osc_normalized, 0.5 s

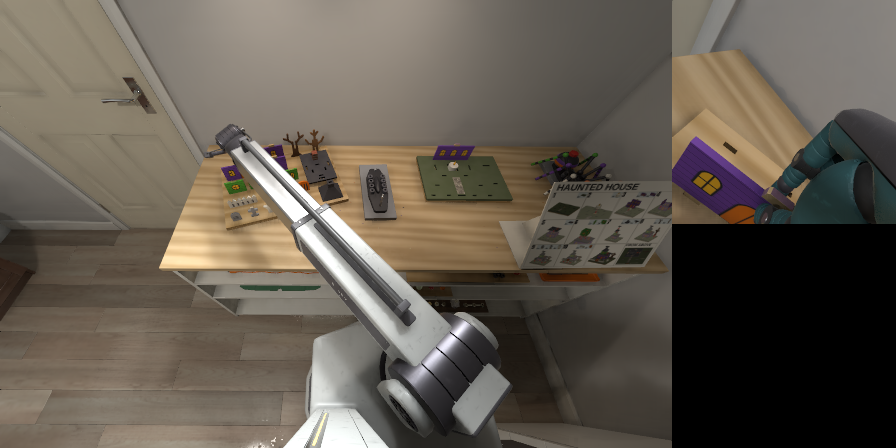R 751 535 99, 1 1 -100, 95 30 1, 0, tips 21 38 122, 20 54 121, 6 29 74, -8 26 70, -17 29 63. Base. Head 0 57. Camera 24 173 799, 54 0 -84, 0 -100 0

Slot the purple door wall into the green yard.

[-0.006, -0.006, 0.511, 0.000, 0.000, 0.000, 1.00, 0.000, 0.000, 0.000, 0.000, 0.000, 0.000, 0.000, 0.000, 0.000, 0.000, 0.000, 0.000, 0.000, 0.000, 0.000, 0.000, 0.000, 0.000, 0.000, 0.000]
